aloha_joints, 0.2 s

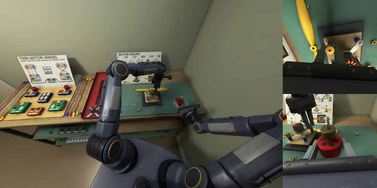R joints 19 42 11 130 -42 -53 -18, 504 -100 132, 78 57 -26, 59 -81 0, 57. L joints 1 60 28 65 -46 72 -45, 596 92 97, 0 0 -100, -99 -16 0, 22. Torso joints 569. Base. Head 20 52. Camera 45 25 716, 58 21 -79, 35 -94 0
[0.018, 1.038, 0.486, 1.143, -0.802, 1.248, -0.786, 0.20, 0.338, 0.738, 0.186, 2.266, -0.730, -0.926, -0.310, 0.52, 0.569, 0.000, 0.000, 0.000, 0.352, 0.901]

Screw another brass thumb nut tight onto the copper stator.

[0.054, 1.054, 0.558, 1.144, -0.863, 1.277, -1.276, 0.00, 0.339, 0.738, 0.186, 2.266, -0.730, -0.928, -0.311, 0.43, 0.569, 0.000, 0.000, 0.000, 0.350, 0.901]
